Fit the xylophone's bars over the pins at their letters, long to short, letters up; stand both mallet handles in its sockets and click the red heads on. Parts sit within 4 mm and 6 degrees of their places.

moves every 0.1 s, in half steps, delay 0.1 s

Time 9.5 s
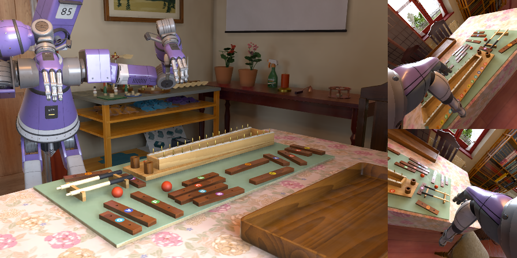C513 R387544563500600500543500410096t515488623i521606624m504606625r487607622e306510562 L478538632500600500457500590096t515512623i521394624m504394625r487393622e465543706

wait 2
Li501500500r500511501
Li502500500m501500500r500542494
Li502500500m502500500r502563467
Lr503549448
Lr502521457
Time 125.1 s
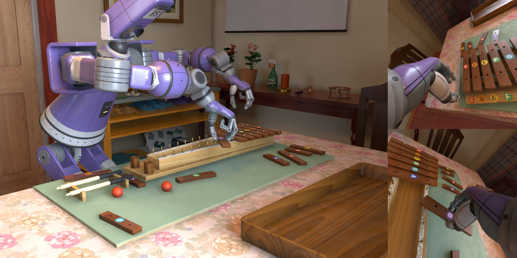C513 R523582580500600500596500526023t516527624i524565625m506565625r490543556e446524523 L549573674500600500406500535035t515478624i524427625m507428625r490460566e479525741

R509492589500462500500e546496538
R509492589500462500500
R508492588502464499500
R507498581502468499500
R505504569500470500500
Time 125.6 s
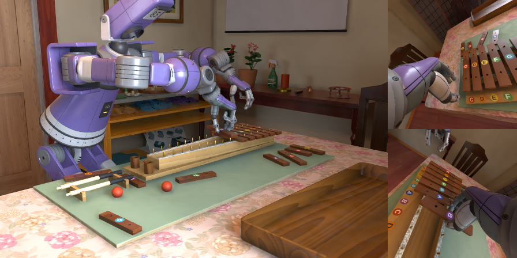C513 R525580604500600500582500558023t516527624i524565625m506565625r490543556e458524534 L549572674500600500406500535035t515478624i524427625m507428625r490460566e479525741

R504516543500478500500
R500526518502486499500
R499520503
R500508500
hold
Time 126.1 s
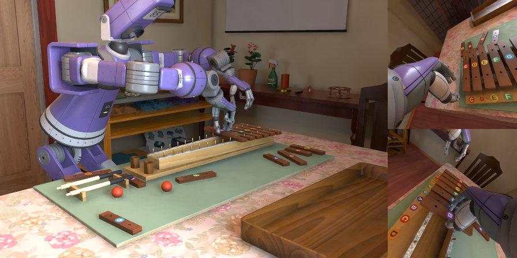C513 R525585612500600500572500569023t516527624i524565625m506565625r490543556e461528538 L549572673500600500406500535035t515478624i524427625m507428625r490460566e479525741

hold
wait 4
R500500500500498500500
R500504500500496500500e500494500
R500508500
R500510500
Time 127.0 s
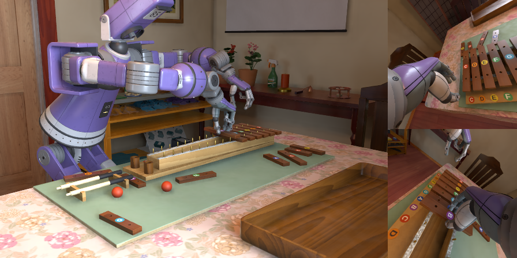C513 R525585612500600501571499570023t516527624i524565625m506565625r490543556e461527538 L549572674500600500406500535035t515478624i524427625m507428625r490460566e479525741

R500512500
R500510500t499511497i500496499m499491496
hold
hold
Rm500492497
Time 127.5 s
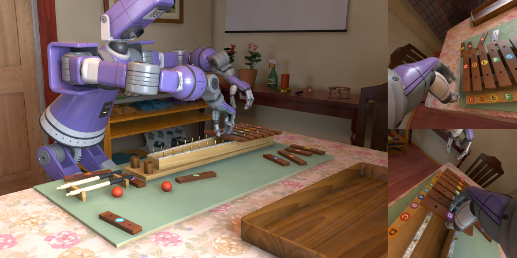C513 R525588612500600500571499570023t515526624i524565625m506564625r490543556e461528538 L549572674500600500406500535035t515478624i524427625m507428625r490460566e479525741

R500502500t500506499i500499500m500496499
Rt501500500i500501500m500501500
R500502500t500499500i500501500
Rt500498500i500502500m500501500
Rt500498500i500502500m500502500
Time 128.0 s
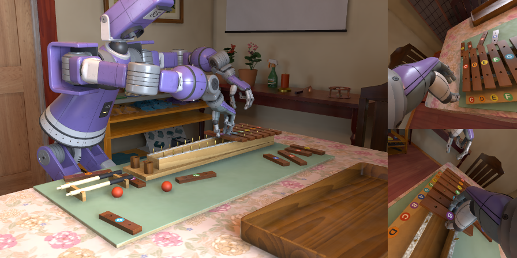C513 R525588612500600500571499570026t515524624i524566625m506566625r490543556e461529538 L549572674500600500406500535035t515478624i524427625m507428625r490460566e479525741

Rt500497500i500503500m500503500
Rt500498500
Rt500499500
hold
R500498500i500501500
R500484500
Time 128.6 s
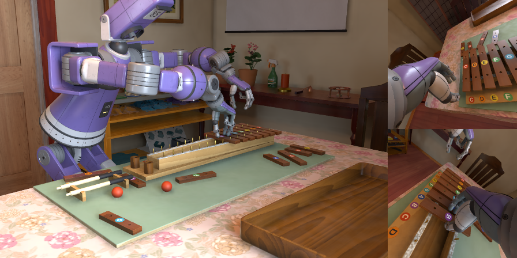C513 R525588612500600500571499570032t515522624i524569625m506569625r490543556e461529538 L549572674500600500406500535035t515478624i524427625m507428625r490460566e479525741

R500468500m500501500r500500501
R500450500i500501500m500502500r500499505
R500438500t500501500r500497506
R500444500r500498507
R500462500r500499505
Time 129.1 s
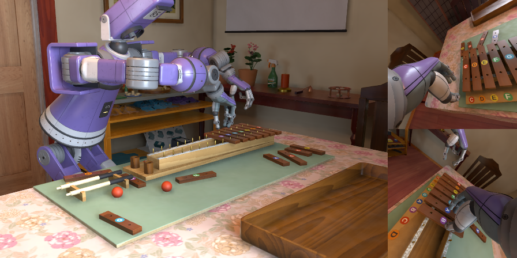C513 R525576612500600500571499570033t515522624i524571625m506570625r490541561e461523537 L549572674500600500406500535035t515478624i524427625m507428625r490460566e479525741

R500480500
Rr500500502
hold
hold
B500501499
B499504496
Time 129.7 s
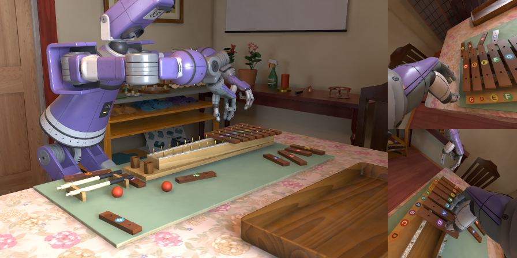C513 R525573612500600500571499570033t515523624i524571625m506571625r490540566e461521538 L549572674500600500406500535035t515478624i524427625m507428625r490460566e479525741

B498508490
B498513484
B497518480
B496522475
B496526470
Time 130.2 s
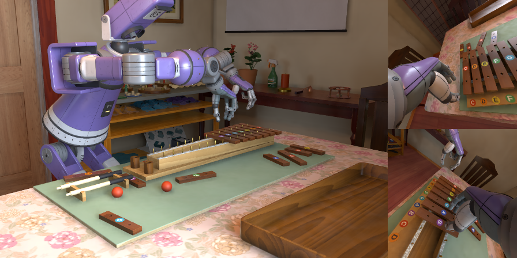C513 R526573612500600501575499566033t515523624i524571625m506571625r490540566e457521542 L552572672500600500408500540035t515478624i524427625m507428625r490460566e487525744

B496529466
B495532463
B495534460
B495535459
B494537456
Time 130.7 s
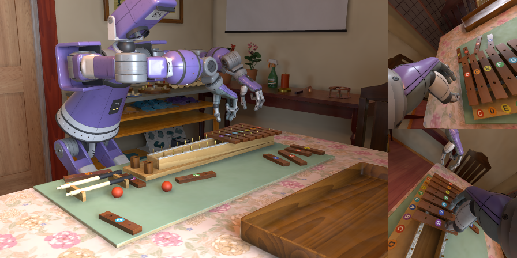C513 R527573612500600500583499555033t515523624i524571625m506571625r490540566e448521551 L561572667500600500415500552035t515478624i524427625m507428625r490460566e508525747

B494537457
B494539455
B495537457
B495536458
B495534460
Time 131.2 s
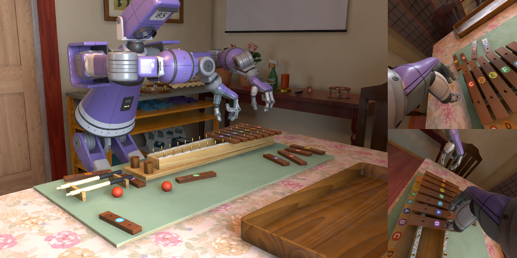C513 R528573611501600500591499541033t515523624i524571625m506571625r490540566e441521564 L571572660500600500424500565035t515478624i524427625m507428625r490460566e532525748

B495532463
B495528467
B496525471
B496521475
B497517480
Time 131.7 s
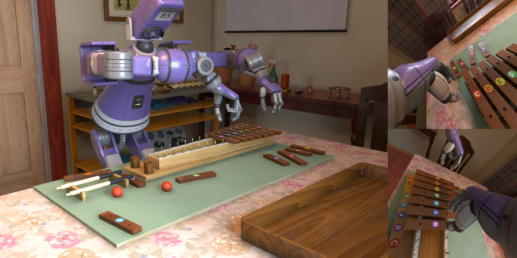C513 R529573610501600500596499529033t515523624i524571625m506571625r490540566e436521574 L578572653500600500434500575035t515478624i524427625m507428625r490460566e549525745

R498500499 B498513485
B499509490
hold
hold
hold
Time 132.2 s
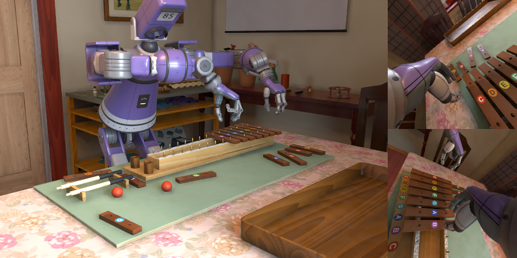C513 R529573610500600500597500525033t515523624i524571625m506571625r490540566e436522577 L580572651500600500437500577035t515478624i524427625m507428625r490460566e553525744

hold
hold
R484502487500506500500t500498500i500502500m500502500 L502504489500494500500
R466506471500512500500 L504510476500486500500
R444510451500520500500 L504518457500476500500
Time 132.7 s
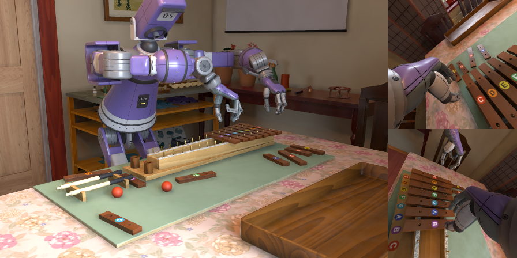C513 R527573608500600500598500522035t515522624i524572625m506572625r490540566e431522576 L580573649500600500434500575035t515478624i524427625m507428625r490460566e555525742

R429514441500526500500 L506522447500468500500
R420516433500528500500e405500481 L510524442500464500500
R415516430500530500500e405498488 L509526439500464500500
R413514429502530501500e403502494 L509526439501462498500
R415516430501530503500e405506500 L509524439501462498500
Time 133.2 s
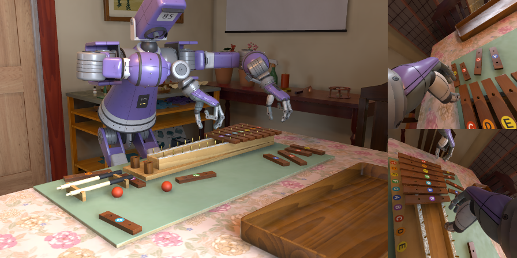C513 R507576591501600500600499497036t515521624i524573625m506573625r490540566e407522572 L583579634500600500414499552035t515478624i524427625m507428625r490460566e563525721

R412516430499530502500e405508507 L508526436500462500500
R411514435499530502500e406506512 L508526436498462499500
R409516438500530500500e409506519 L509526439498462499500
R407518441502532501500e410510525 L508528441500464500500
R405514445501530503500e411506530 L509524439501464498500
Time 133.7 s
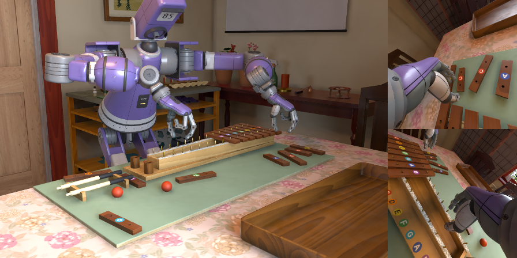C513 R482581573501600500595499468036t515521624i524573625m506573625r490540566e381525576 L585586618499600500402499518035t515478624i524427625m507428625r490460566e565527695

R403516448499530502500e417504536 L509526439501462498500
R400516451500532500500 L508526436498462499500
R399516453500530500500 L510524437498464499500
R396516458499530502500 L509530446500466500500
R395514460499530502500 L505532456500468500500
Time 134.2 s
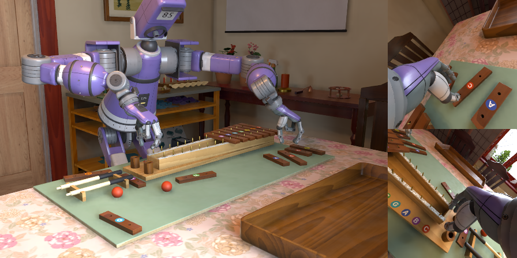C513 R455585559501600500582499443036t515521624i524573625m506573625r490540566e359526588 L588593601499600500401499484035t515478624i524427625m507428625r490460566e557532669

R394516464502532501500 L502532475499476497500
R396516465502530501500 L501526491499486497500
R396516465499530502500 L503516499
R399516465499530502500
R410530470500530500500e470502542
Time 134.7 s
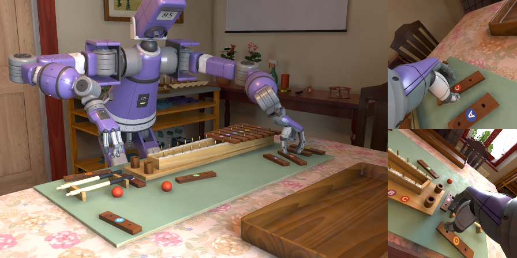C513 R427589549500600500562500422036t515521624i524573625m506573625r490540566e344526603 L588600596500600500405500469035t515478624i524427625m507428625r490460566e553536662

R430544476500526500500e480508527 Le503496499
R459546485500518500500
R483536493500512500500
R496524499
R500508500499502502500
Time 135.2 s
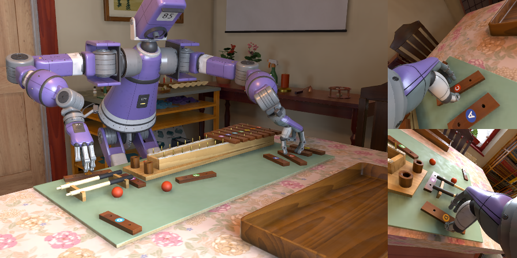C513 R414599545500600500547500412036t515521624i524573625m506573625r490540566e342527606 L588600596500600500405500469035t515478624i524427625m507428625r490460566e553535662

hold
hold
hold
L500510500
L500520500
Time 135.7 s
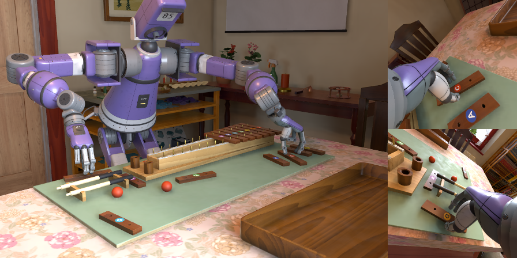C513 R414600545500600500547500412036t515521624i524573625m506573625r490540566e342527605 L588600596500600500405500469035t515478624i524427625m507428625r490460566e553536662

L500520500
L500514500t500497500i500502500m500503500
L498510499t500495500i500504500m500505500
Lt500495500i500504500m500505500
Lt500495500i500504500m500505500
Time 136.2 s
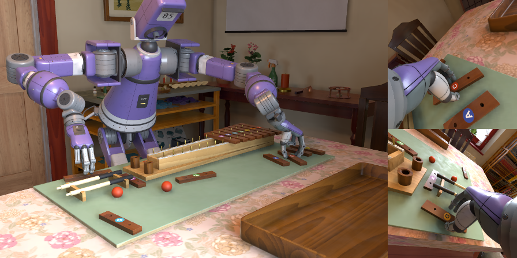C513 R414600545500600500547500412036t515521624i524573625m506573625r490540566e342527605 L588604596500600500405500469029t515475624i524430625m507432625r490460566e552538661

L500500500t500496500i500504500m500505500
Lt500501500i500505500m499500500
Lt500498499i499500500m500502499
Lt501492498i499501499m500503498r500500499
Lt501487497i499502499m500505498r500500497
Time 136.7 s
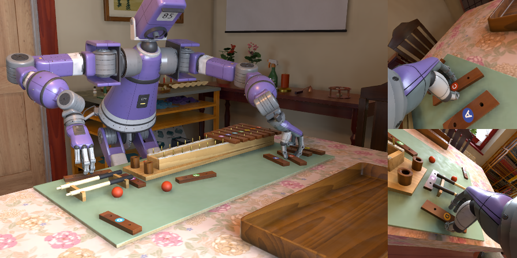C513 R414600545500600500547500412036t515521624i524573625m506573625r490540566e342527605 L588604596500600500405500469025t515474624i524433625m506434625r490460566e552538661

Lt501487497i500505499m499506498
Lr500500497
Lr500500497
hold
Lm500506498r500500497
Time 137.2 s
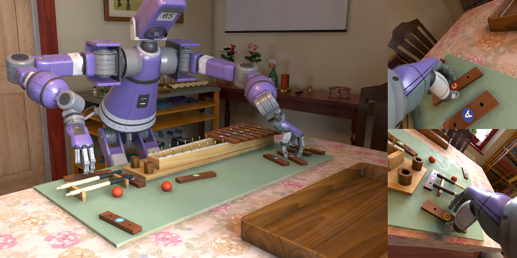C513 R414600545500600500547500412036t515521624i524573625m506573625r490540566e342527605 L588604596500600500405500469023t515472624i524433625m506434625r490460561e552538661

L500498500
L500486500500502500500r500499497
L500470500500506500500
L499464502500518500500
L496464502500530500500t500489497r500499499
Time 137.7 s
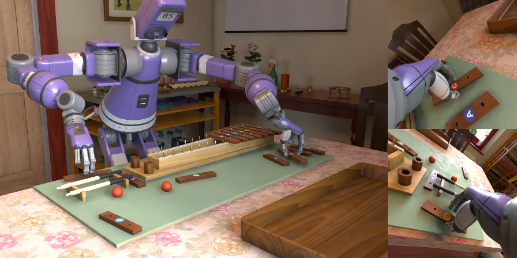C513 R414600545500600500547500412036t515521624i524573625m506573625r490540566e342527605 L588600596500600500404500473023t515472624i524433625m506434625r490459558e554535664

L492464502500534500500
L487464501500536500500e521472540
L480466501500538500500r500499499
L475470502499538502500
L471478505499536502500
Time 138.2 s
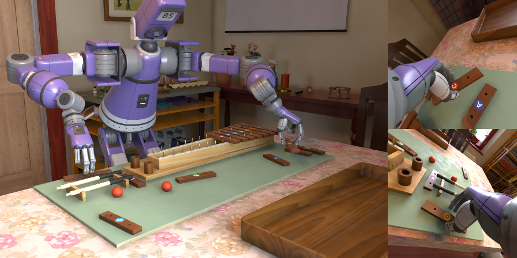C513 R414600545500600500547500412036t515521624i524573625m506573625r490540566e342527605 L584591597500600500400500506023t515472624i524433625m506434625r490458556e560529674

L468482505502536501500
L463488505502536501500
L462490504500536500500
L463494505500536500500e509490530
L463494505499538502500e507490529
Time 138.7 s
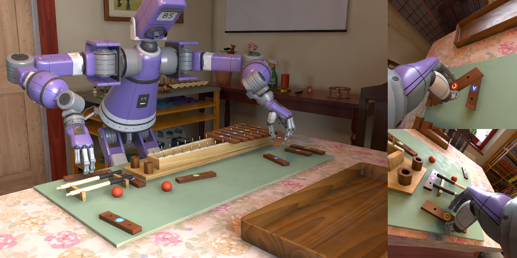C513 R414600545500600500547500412036t515521624i524573625m506573625r490540566e342527605 L575587598501600500408500539023t515472624i524433625m506434625r490457556e563527683

L461496505499538502500e507494529
L461494505500538500500
L461496508502536501500
L462492504499536502500
L463496505499538502500
